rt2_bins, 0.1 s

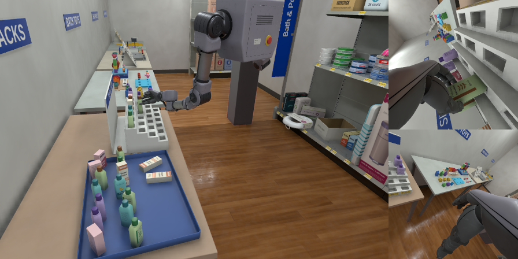R 433 -248 468, 0 0 -100, 100 0 0, 96, tips 15 -12 123, 26 105 124, 5 106 125, -16 106 122, -40 102 103. L 584 267 191, 45 85 -27, -88 47 2, 41, tips 15 -17 125, 23 -74 126, 5 -74 126, -12 -43 56, -28 -40 51. Base. Camera -758 1012 742, 66 -60 -44, -66 -75 3

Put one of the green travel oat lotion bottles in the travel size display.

0 128 128 128 128 128 128 0 128 128 128 128 128 128 128 128 128 128 128 128 128 128 128 128 128 122 128 128 128 184 128 128 128 128 128 128 128 128 128 128 128 128 128 128 128 128 128 128
